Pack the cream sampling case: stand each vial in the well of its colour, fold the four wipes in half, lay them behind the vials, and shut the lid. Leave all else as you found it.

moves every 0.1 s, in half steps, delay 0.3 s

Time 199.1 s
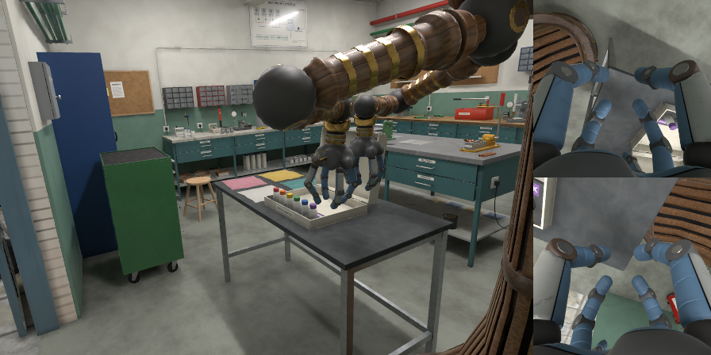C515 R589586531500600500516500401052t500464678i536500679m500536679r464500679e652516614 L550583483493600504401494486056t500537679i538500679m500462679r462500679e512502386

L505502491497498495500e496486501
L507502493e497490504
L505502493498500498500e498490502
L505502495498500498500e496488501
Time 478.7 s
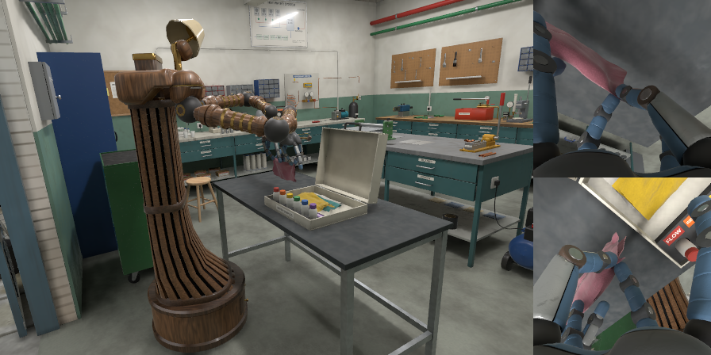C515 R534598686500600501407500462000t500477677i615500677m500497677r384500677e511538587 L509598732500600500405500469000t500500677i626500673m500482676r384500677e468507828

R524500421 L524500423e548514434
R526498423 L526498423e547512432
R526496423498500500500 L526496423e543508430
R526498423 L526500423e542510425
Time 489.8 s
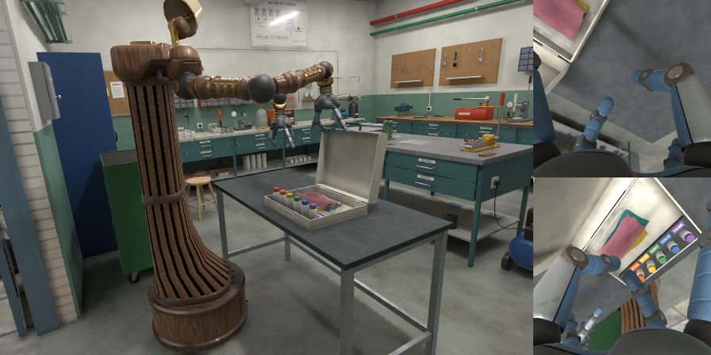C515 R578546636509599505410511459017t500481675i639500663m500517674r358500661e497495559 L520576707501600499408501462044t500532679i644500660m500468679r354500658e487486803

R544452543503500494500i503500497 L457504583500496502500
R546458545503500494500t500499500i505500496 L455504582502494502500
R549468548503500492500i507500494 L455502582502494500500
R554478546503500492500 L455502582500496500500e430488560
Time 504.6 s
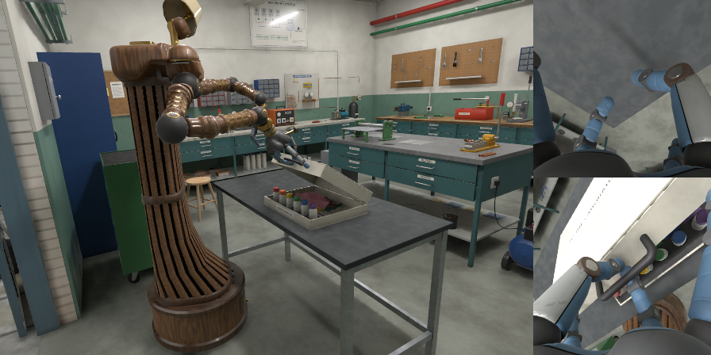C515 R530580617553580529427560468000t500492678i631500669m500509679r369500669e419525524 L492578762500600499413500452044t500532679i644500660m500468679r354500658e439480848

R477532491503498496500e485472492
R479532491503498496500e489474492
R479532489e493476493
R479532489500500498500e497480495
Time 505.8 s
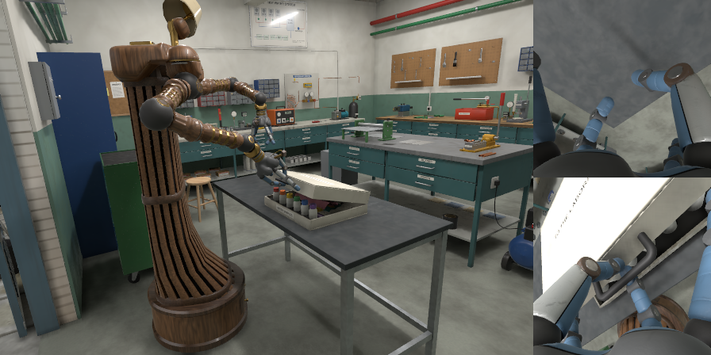C515 R518605611559574533432568471000t500492678i631500669m500509679r369500669e408512519 L492578762500600499413500452044t500532679i644500660m500468679r354500658e439480848

R489536494502500498500e499514504
R488534496503500496500e497514504
R490528497e491522507
R492520497
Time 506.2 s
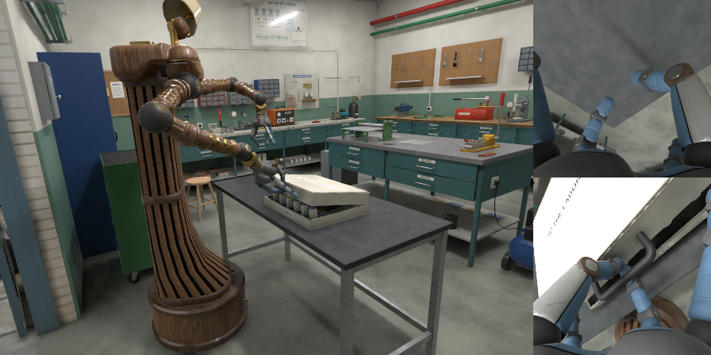C515 R516613609561572534434569471000t500492678i631500669m500509679r369500669e406516520 L492578762500600499413500452044t500532679i644500660m500468679r354500658e439480848

R494512499500500500500
R496506499
R496504499500500498500
R496506499
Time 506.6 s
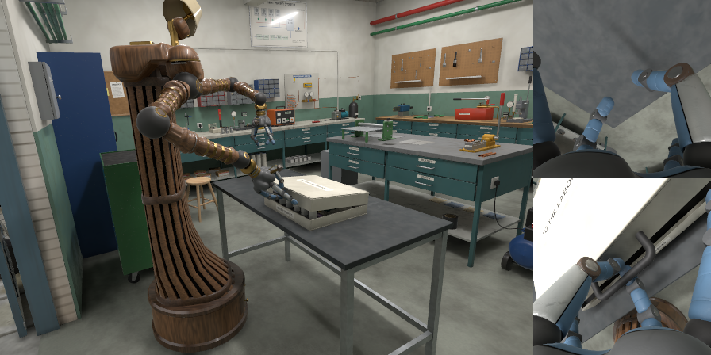C515 R515618609562571534435571472000t500492678i631500669m500509679r369500669e404519521 L492578762500600499413500452044t500532679i644500660m500468679r354500658e439480848

R496506499
R496506499
R496508499
R496508499
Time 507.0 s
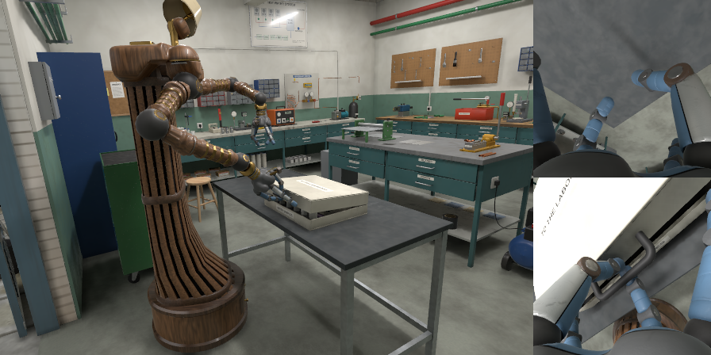C515 R515620609562570535436571472000t500492678i631500669m500509679r369500669e403521522 L492578762500600499413500452044t500532679i644500660m500468679r354500658e440480848

R496508499500500498500
R496508499
R496508499e506502501
R496510499e510500500
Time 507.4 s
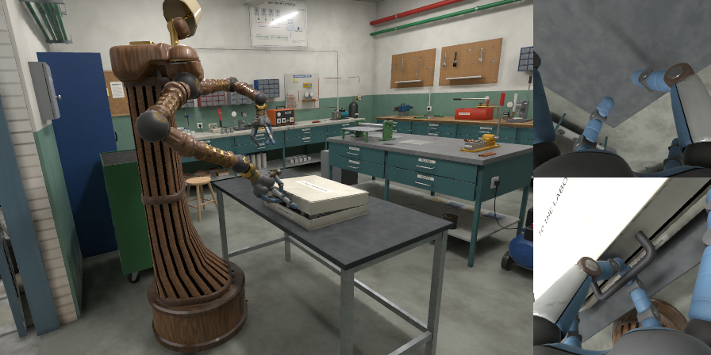C515 R514622608563570535436571472000t500492678i631500669m500509679r369500669e403522522 L492578762500600499413500452044t500532679i644500660m500468679r354500658e439480848

R496510499e508504501
R496508501502500498500e504504501
R496508501e504504501
R498510500e504508503
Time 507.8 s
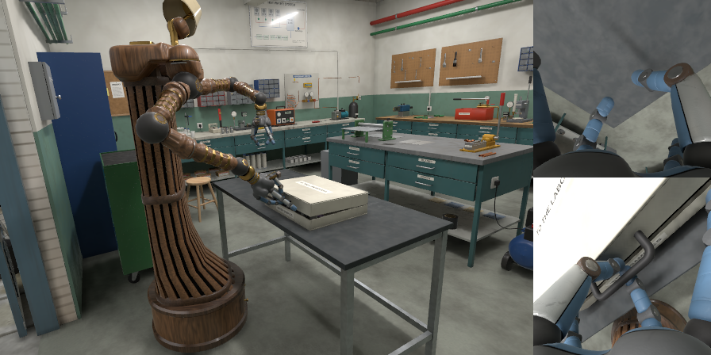C515 R514625608563569535436572472000t500492678i631500669m500508679r369500669e402524523 L492578762500600499413500452044t500532679i644500660m500468679r354500658e440480848

R498510500e504508503
R496508499m500496498e504506503
R496508501e504506503
R498510502e504508503
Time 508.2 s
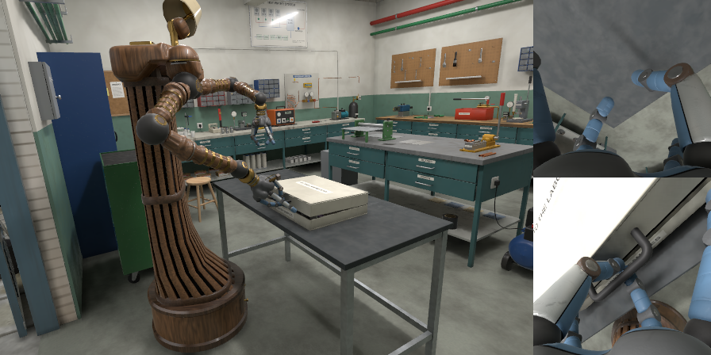C515 R514627608564569535437573473000t500492678i631500669m500508679r369500669e402525523 L492578762500600499413500452044t500532679i644500660m500468679r354500658e440480848

R498510500500500498500e504508503
R496508499
R496506497
hold
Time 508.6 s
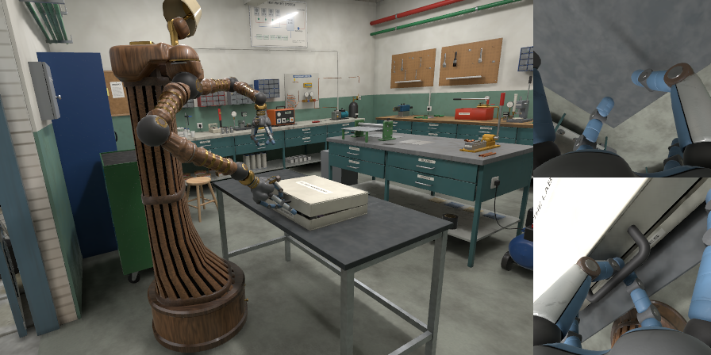C515 R514629608564568536437573473000t500491679i631500669m500508679r369500669e402526524 L492578762500600499413500452044t500532679i644500660m500468679r354500658e440480848

Rm500496498
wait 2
R496488499t500503498i502500499m500498498r498500499
R496480499t500497499i507500495m500504499r493500495
R496476497500500502500t500490500i513500490m500512501r488500491
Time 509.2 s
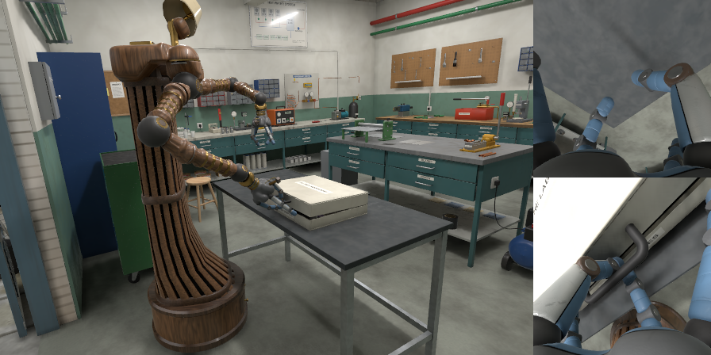C515 R514630608564568536437573473000t500490679i631500669m500507679r369500669e403527524 L492578762500600499413500451044t500532679i644500660m500468679r354500658e439480848

R498474500t500488501i513500490m500513501r487500490
R498482502t500492500
R496492499t500496500
R496494499t500497501
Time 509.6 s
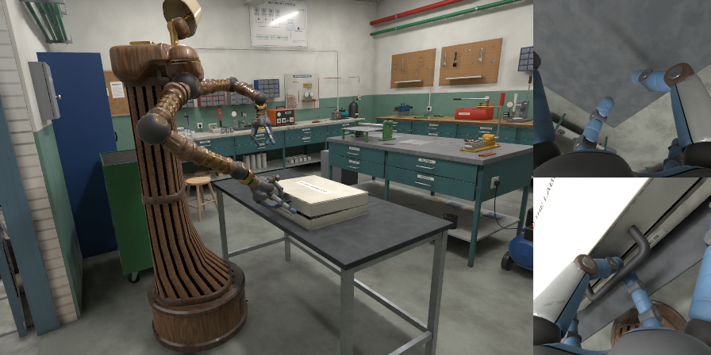C515 R513627608563569535437572473003t500488678i637500665m500510678r363500665e403524523 L492578762500600499413500452044t500532679i644500660m500468679r354500658e440480848

R494494499
R494494499t500498501
R494494499
R492492497498500502500t500501500
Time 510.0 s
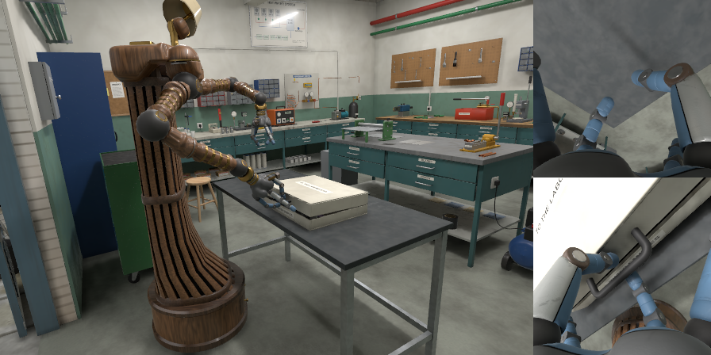C515 R513625607563569535436572473021t500480678i646500657m500521679r355500659e403521522 L492578762500600499413500452044t500532679i644500660m500468679r354500658e440480848

R489488494497500504500t500501500
R483480491497500506500
R479472491495500509500
R485464494489500517500
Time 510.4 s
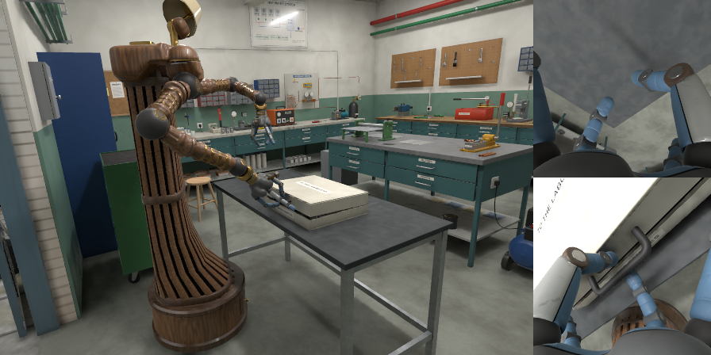C515 R512624607563569535436572472023t500478679i646500657m500521679r355500659e403520522 L492578762500600499413500452044t500532679i644500660m500468679r354500658e440480848

R494462497486500524500e607400486
R505464505483500530500e644390499
R515466510483500532500e663388518
R528472518481500530500e663404535 Le500504500
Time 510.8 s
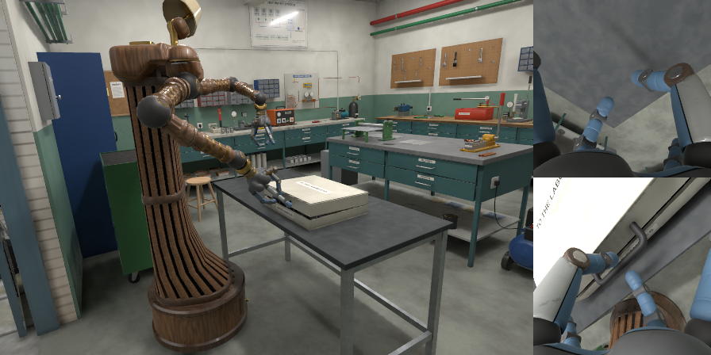C515 R508618605557576532431565469022t500479679i646500657m500521679r355500659e410507518 L492578762500600499413500452044t500532679i644500660m500468679r354500658e440480848

R537478524482500528500e654426549
R543484527484498528500e650430563
R543490527486498526500e641436574
R541492526487500522500e613458568
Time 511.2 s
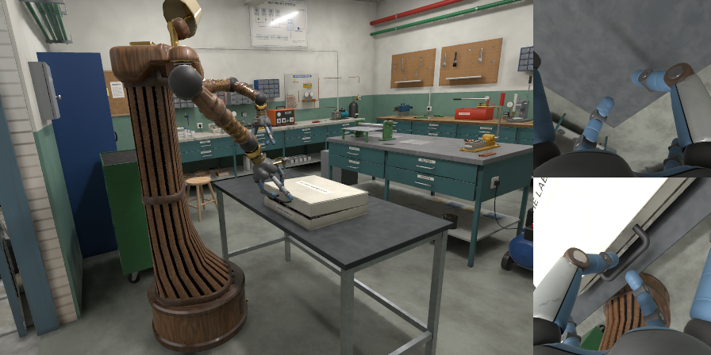C515 R511612606539590521418544463022t500479679i646500657m500521679r355500659e440485521 L492578762500600500413500452044t500532679i644500660m500468679r354500658e440481848

R535492523489500521500e579488552
R524494516492500515500
R515496510495500509500
hold
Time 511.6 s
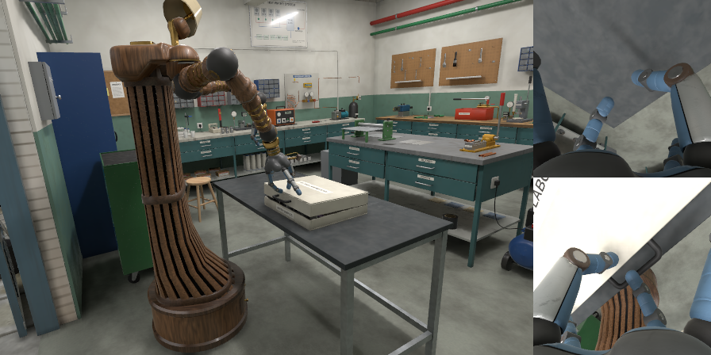C515 R520610611521597511412524459022t500479679i646500657m500521679r355500659e468473534 L492578762500600499413500452044t500532679i644500660m500468679r354500658e439481848

R500498502
hold
hold
hold
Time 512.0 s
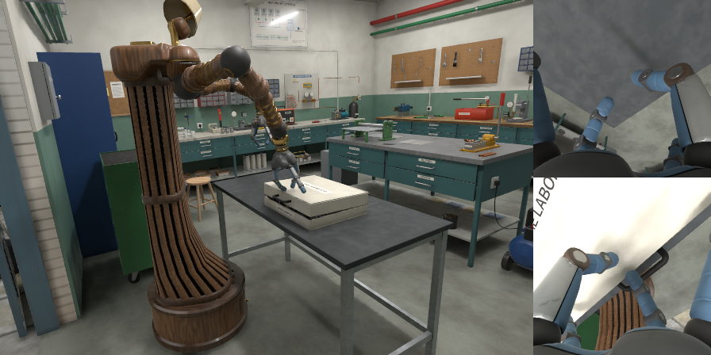C515 R524610614513599507410514458022t500479679i646500657m500521679r355500659e476472540 L492578762500600499413500452044t500532679i644500660m500468679r354500658e439481848

hold
hold
R500500502
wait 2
R496498499
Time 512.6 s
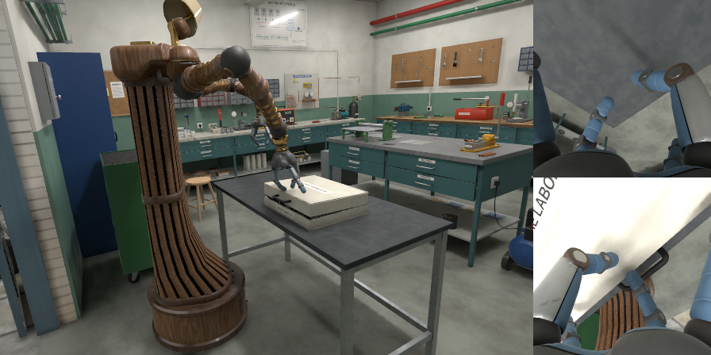C515 R524610614513599507410515458022t500479679i646500657m500521679r355500659e476472540 L492578762500600499413500452044t500532679i644500660m500468679r354500658e439481848

hold
R498500500498500502500t500506500m500494500
R502502502497500504500
R505504505497500506500t500506500
R505506505495500507500t500506499m500494499
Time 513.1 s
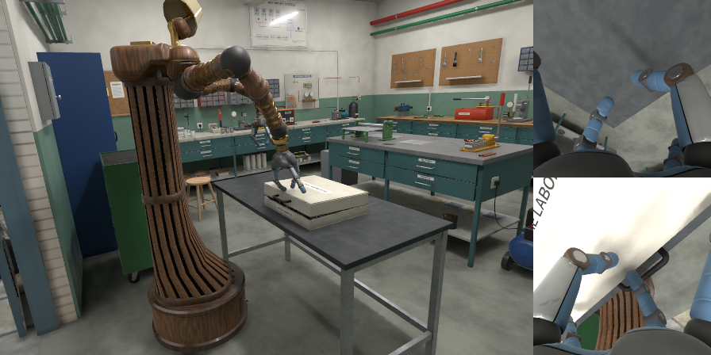C515 R524610614513599507410514458022t500479679i646500657m500521679r355500659e477472540 L492578762500600499413500452044t500532679i644500660m500468679r354500658e439481848

R505504505495500507500t500506500m500494500
R503504505497500508500t500506500m500494500
R502502502497500506500t500505500m500494500
Rt500502499m500498499r499500499
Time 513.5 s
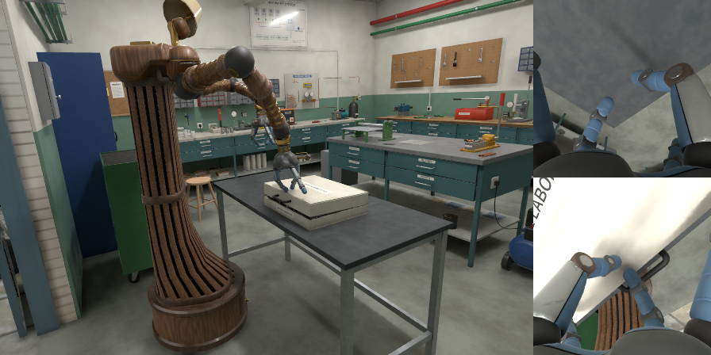C515 R525611614509600504410510458009t500486679i646500657m500515679r355500659e480472543 L492578762500600499413500452044t500532679i644500660m500468679r354500658e439481848

Rt500507496i498500501m500491495r501500500
Rt500509495i492500507m500488493r507500506
Rt500504498m500495497r508500507
Ri492500506m500495498r504500503
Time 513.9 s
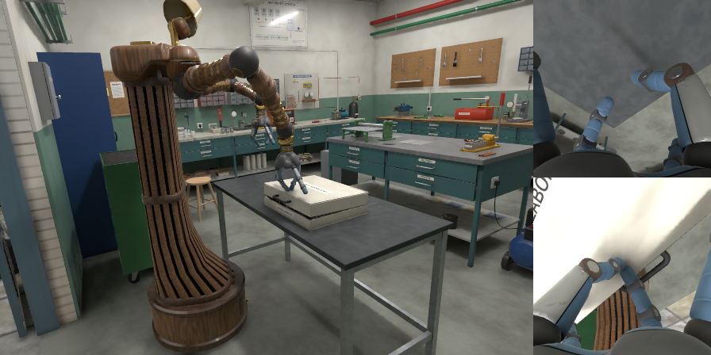C515 R526612615504600502410505458000t500492680i646500657m500509679r355500659e483472546 L492578762500600499413500452044t500532679i644500660m500468679r354500658e439481848

Ri496500503
Rm500496498r499500499
R498502500t500503498i496500503r502500501
R498504500i496500503
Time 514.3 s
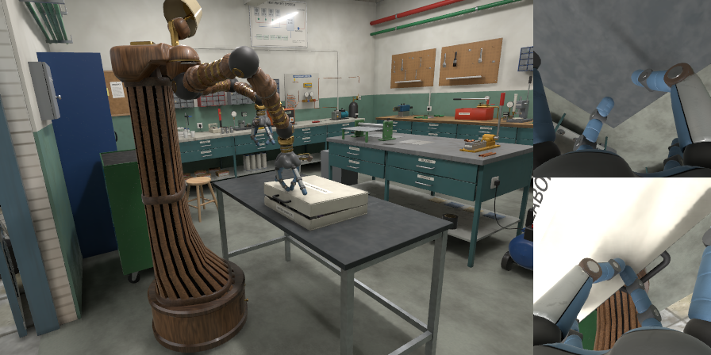C515 R526612615504600502410505458000t500493679i639500664m500508679r364500666e483472546 L492578762500600499413500452044t500532679i644500660m500468679r354500658e439481848

R498506500r503500502
R498508500r503500502
R500510500t500503498m500497498
R500510502
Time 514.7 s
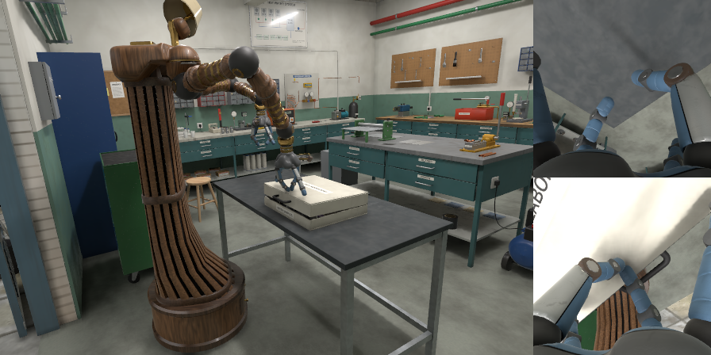C515 R526612615504600502410505458000t500492679i634500667m500508679r365500667e483472546 L492578762500600499413500452044t500532679i644500660m500468679r354500658e439481848

R500512502t500503498
R498514500t500510494m500488492
R498514500t500517489i498500501m500478485r503500502e497528493
R498516500t500520487i495500503m500473481r507500504e494536489
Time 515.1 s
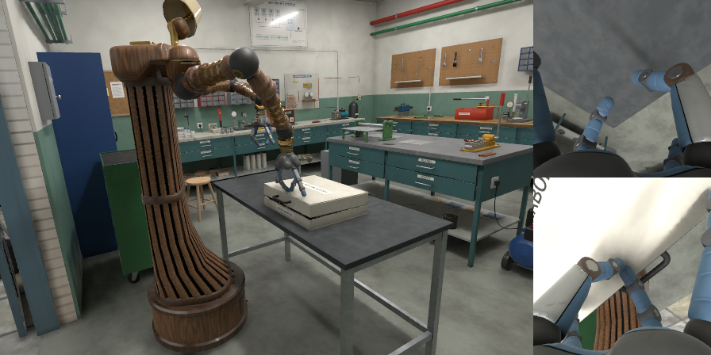C515 R525613615504600502410505458000t500492679i633500668m500507678r368500668e484473546 L492578762500600499413500452044t500532679i644500660m500468679r354500658e439481848

R498516500i494500504r508500505e494536489
R496518499i492500505r508500505e497532493
R496520499t500520488i493500504r508500504e502526500
R498518500e502522500
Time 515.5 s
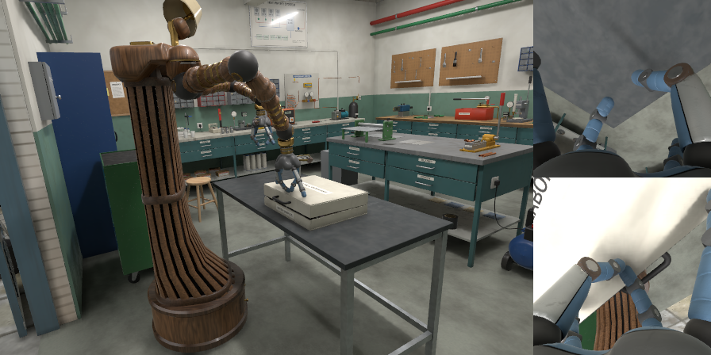C515 R526614615505600502410505458000t500493678i631500669m500506677r370500670e482476544 L492578762500600499413500452044t500532679i644500660m500468679r354500658e439481848

R498518500i496500502m500473481e504520503
R498516500i496500502r504500502e504518503
R498516500i496500502e506512503
R498500500e504500503
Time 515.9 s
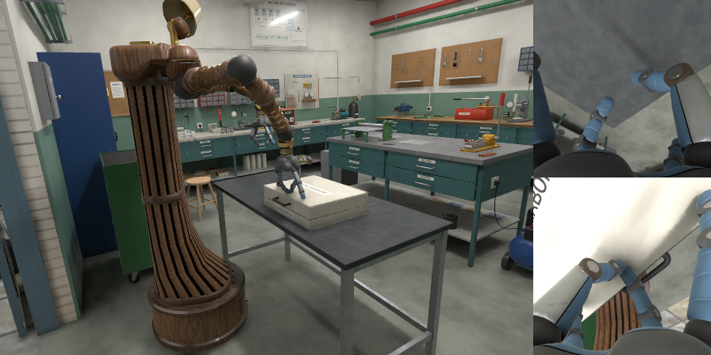C515 R526615615505600502410505458000t500494678i623500674m500507677r380500675e481479543 L492578762500600499413500452044t500532679i644500660m500468679r354500658e439481848

Ri497500501
hold
Ri498500501
Ri498500501
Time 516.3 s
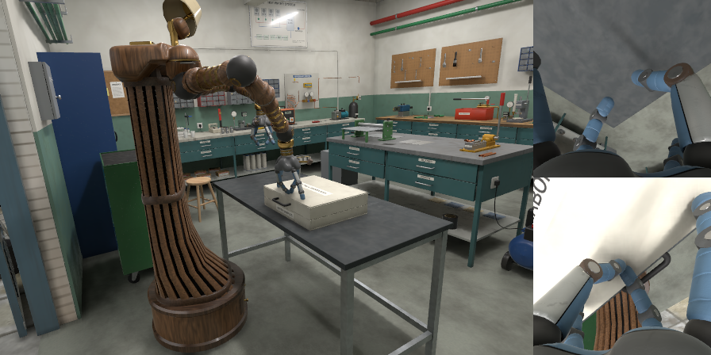C515 R526615615505600502410505458000t500494678i619500676m500507678r384500677e481479543 L492578762500600499413500452044t500532679i644500660m500468679r354500658e439481848

hold
R498496500t500513490i502500499m500479485r497500498 Lt500506500m500494500
R496490499t500486500i514500492m500509498r486500492 Lt500511500m500488500
R496480499t500455503i522500487m500541504r476500485 L498496500t500516500m500483500
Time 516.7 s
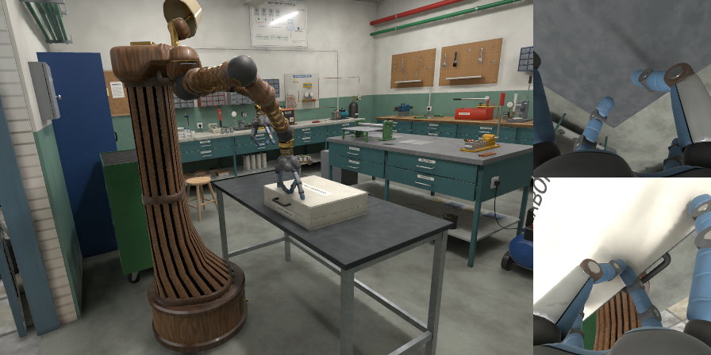C515 R526615615505600502410505458000t500494678i616500677m500507678r384500677e481479543 L492578762500600499413500451044t500532679i644500660m500468679r354500658e439481848

R496470499t500444503m500556503 L496494499t500517500m500481500
R496462499t500461501i516500489m500545503r485500490 L494494499t500518500m500481500
R496456499t500479498i512500491m500529499r491500493 L494492499t500517500m500482500
R496454499r493500495 L496492499
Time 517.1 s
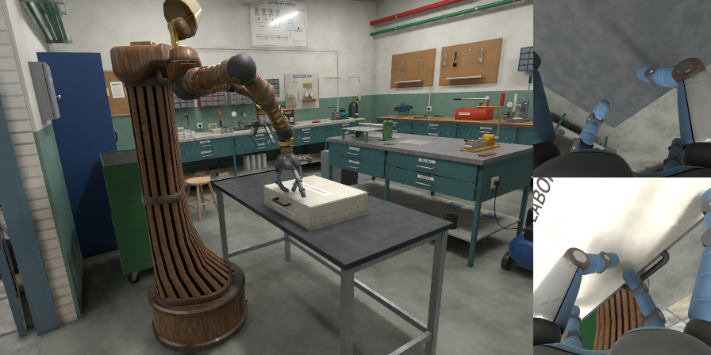C515 R525613615505600502410505458037t500468681i631500669m500525679r368500668e481478542 L492577762500600499413500452069t500545679i644500660m500456679r354500658e439481848

R497454495t500495499 L496492499
R497454491500500498500 L496492499
R498454488503500496500i502500498 L496492499
R496456485e479464493 L496492499
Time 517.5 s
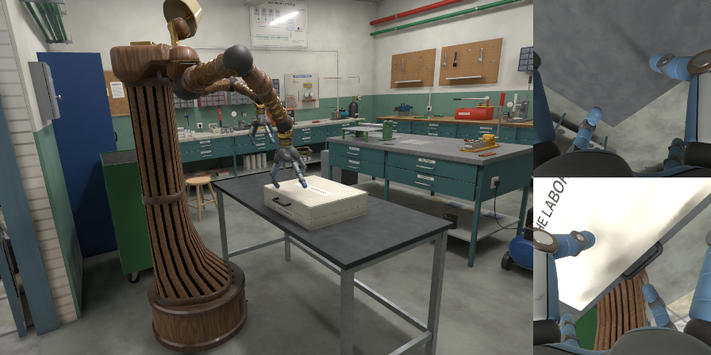C515 R525603614505600502410505458107t500436679i645500659m500564679r355500659e478471542 L492576762500600499413500451107t500564679i644500660m500437679r354500658e439480848

R494458483502500498500e479464495 L494492499
R496458483503500496500 L496492499
R496458483e470484485 L496492499
R496456483501500496500e461500476 L496492499
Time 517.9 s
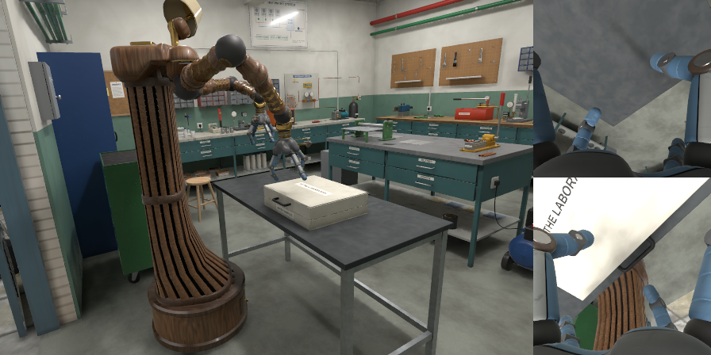C515 R525593611507600504410508458110t500435679i644500659m500565679r354500658e473463539 L491574761500600499413500452109t500565679i644500660m500436679r354500658e439479848

R494458483503500496500e459504476 L494492499
R495458481e464490482 L494492499
R497456481502500498500e471478492 L496492499
R496460485501500496500e471486490 L496494499
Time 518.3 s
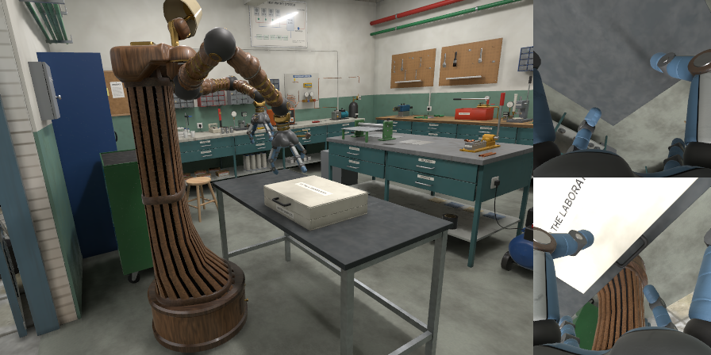C515 R524584608510599505410511458110t500435679i644500659m500565679r354500658e464458535 L491573761500600499413500452109t500565679i644500660m500436679r354500658e438478848

R496462487501500496500e466510481 L496494499
R496470487e471520479 L496494499
R497478491 L496494499
R499488496
